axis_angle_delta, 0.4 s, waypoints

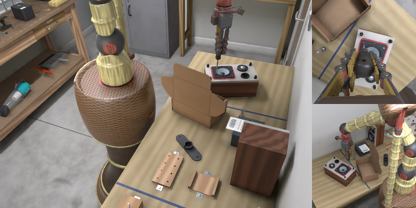R 456 242 269, 0 -1 -100, -62 78 0, 29. Base. Camera 692 -876 935, -35 66 -66, 91 41 -7

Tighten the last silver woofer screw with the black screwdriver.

position: -0.2 0.1 0.2; rotation: 0.01 0.01 1.00 31.2; gripper: 2.1
base: 0.0 0.0 0.0
